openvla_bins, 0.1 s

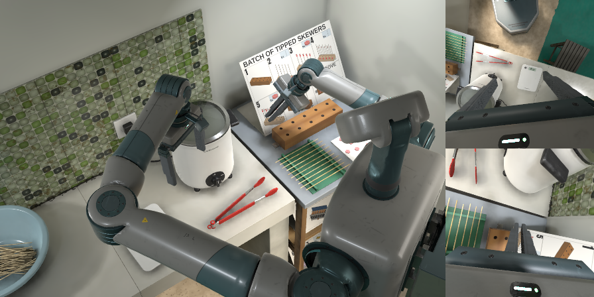R 171 -115 1957, -43 50 75, -56 -80 22, 8. L -97 39 1480, 8 68 73, -53 65 -54, 128. Base. Camera 1518, -8 -67 -74

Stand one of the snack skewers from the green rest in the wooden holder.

143 137 128 116 139 123 18 128 128 128 128 128 128 255 128 128 128
